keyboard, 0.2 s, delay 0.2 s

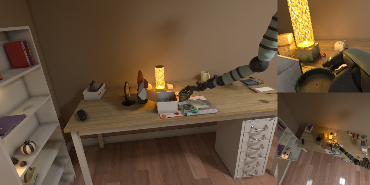R 325 620 1350, -69 72 1, -13 -14 98, 96, tips 15 -12 123, 26 106 124, 5 106 126, -16 107 122, -40 102 103. Base. Camera 1439, -4 38 92, 100 9 0

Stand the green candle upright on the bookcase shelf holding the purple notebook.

> a3 f3 e1 j4 x1
